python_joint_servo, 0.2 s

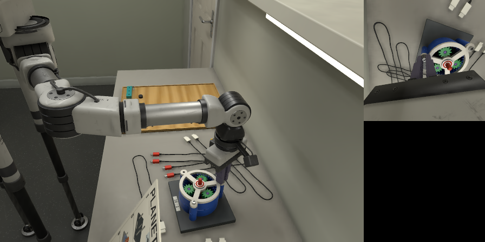R joints 69 92 -92 74 -89 88 59, 766 -328 93, 0 -1 -100, -80 -59 1, 9. Torso joints 638. Base. Camera 587 -802 641, 11 80 -59, 99 -12 2
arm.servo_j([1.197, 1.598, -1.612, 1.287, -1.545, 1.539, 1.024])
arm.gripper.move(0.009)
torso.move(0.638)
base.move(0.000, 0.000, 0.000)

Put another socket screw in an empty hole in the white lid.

arm.servo_j([1.199, 1.600, -1.615, 1.290, -1.540, 1.532, 1.390])
arm.gripper.move(0.006)
